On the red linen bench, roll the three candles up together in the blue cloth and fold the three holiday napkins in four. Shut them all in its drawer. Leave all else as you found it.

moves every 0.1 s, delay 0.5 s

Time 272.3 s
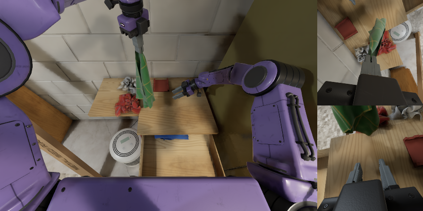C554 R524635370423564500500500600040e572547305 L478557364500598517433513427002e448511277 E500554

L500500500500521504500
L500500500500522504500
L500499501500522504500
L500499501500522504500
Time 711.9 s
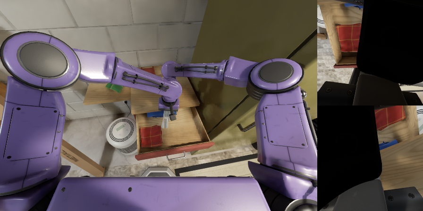C554 R513630356501600498400501506003e576547305 L511630328501600504600500494003e449530296 E500554

R509503505500512501500 L498503508501512501500
R511503506501514501500 L497503510501514501500
R512503506501515502500 L497504511501515501500
R512504506501517502500 L497504511501516502500
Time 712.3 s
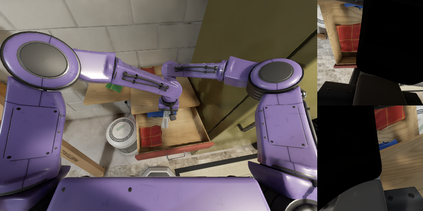C554 R514630356501600498400501508003e576547305 L511630329501600504600500492003e449530297 E500554

R512504506500518502500 L497504512502517502500
R513505506500518502500 L497504512502519502500e484510507
R513505506501519502500 L496505513502519501500e483511508
R512505506501519502500 L496505513501519501500
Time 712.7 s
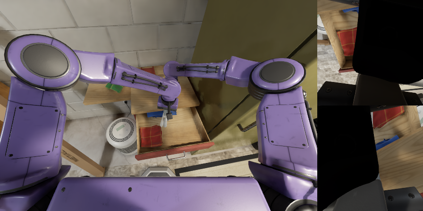C554 R516631357499600498402500520003e577547305 L510630331500600505598501480003e448532298 E500554

R512505505501519501500 L496506513501518501500
R511505504500518501500 L497506513501518501500
R511505503501518501500 L498506513502518501500
R510506502501517501500 L499506513501517501500
